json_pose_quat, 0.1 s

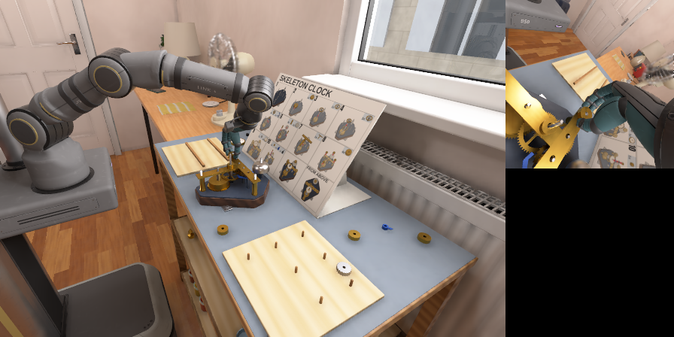R 495 -177 90, 0 0 -100, -11 99 0, 19, tips 13 23 105, 20 54 105, 6 55 105. Base. Camera 222 -797 428, 42 76 -50, 88 -48 1
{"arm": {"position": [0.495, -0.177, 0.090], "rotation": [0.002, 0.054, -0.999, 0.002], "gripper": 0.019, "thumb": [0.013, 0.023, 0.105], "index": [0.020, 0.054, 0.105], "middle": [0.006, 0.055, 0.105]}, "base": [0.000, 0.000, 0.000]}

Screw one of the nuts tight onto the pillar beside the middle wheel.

{"arm": {"rotation": [0.002, -0.219, -0.976, 0.001], "gripper": 0.004, "thumb": [0.014, 0.031, 0.103], "index": [0.019, 0.051, 0.105], "middle": [0.005, 0.049, 0.104]}}
